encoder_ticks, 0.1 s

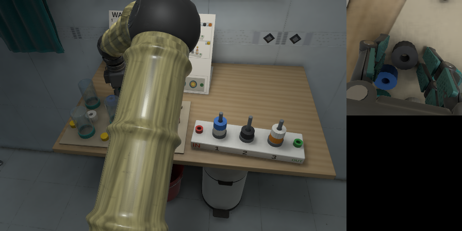R joints 121 -5 42 79 -40 -56 116, 790 169 37, 0 0 -100, -88 -47 0, 58. Torso joints 583. Base. Camera 159 -322 722, 63 29 -72, 36 -93 -6
3424,1990,2524,2944,1592,1408,3363,58,583,0,0,2048

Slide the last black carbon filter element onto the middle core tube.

3421,1988,2521,2944,1591,1413,3363,58,583,0,0,2048
